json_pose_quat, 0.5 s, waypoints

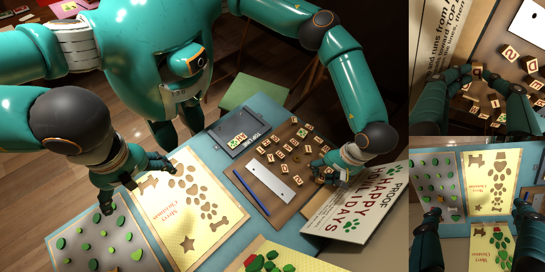R 372 -289 265, 0 0 -100, 0 100 0, 126, tips 0 -75 146, 12 74 147, -12 74 147. L 619 168 56, 0 0 -100, -91 -41 0, 16, tips 0 17 145, 12 -17 146, -12 -15 146. Base. Camera 561 -256 664, -43 32 -85, 63 78 -3
{"right": {"position": [0.372, -0.289, 0.265], "rotation": [0.000, 0.001, 1.000, 0.001], "gripper": 0.126, "thumb": [0.000, -0.075, 0.146], "index": [0.012, 0.074, 0.147], "middle": [-0.012, 0.074, 0.147]}, "left": {"position": [0.619, 0.168, 0.056], "rotation": [0.000, 0.840, -0.542, -0.001], "gripper": 0.016, "thumb": [0.000, 0.017, 0.145], "index": [0.012, -0.017, 0.146], "middle": [-0.012, -0.015, 0.146]}, "base": [0.000, 0.000, 0.000]}

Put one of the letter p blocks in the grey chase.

{"left": {"position": [0.605, 0.165, 0.073], "rotation": [0.000, 0.914, -0.406, -0.001], "gripper": 0.002, "thumb": [0.000, 0.012, 0.144], "index": [0.012, -0.013, 0.145], "middle": [-0.012, -0.011, 0.145]}}
